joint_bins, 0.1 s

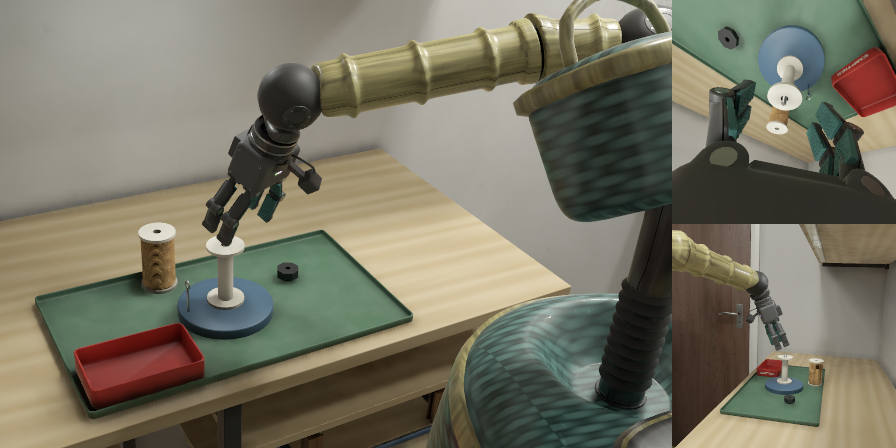R joints 123 13 77 104 -78 -65 52, 662 213 183, 32 23 -92, -61 79 -2, 79. Torso joints 448. Camera -429 436 805, 82 -28 -49, -29 -95 6

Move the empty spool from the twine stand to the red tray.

128 127 128 128 129 128 129 179 128
